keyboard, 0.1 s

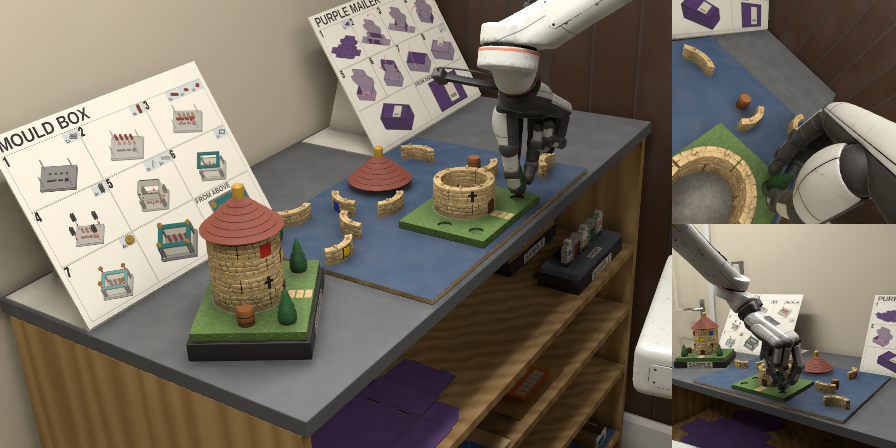R 264 647 1504, 0 100 0, 43 0 90, 16, tips 21 46 177, 35 82 179, 8 85 178, -15 61 80, -31 59 73. Base. Camera 708, -3 43 90, 100 6 0

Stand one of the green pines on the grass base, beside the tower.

> a1 f4 x15
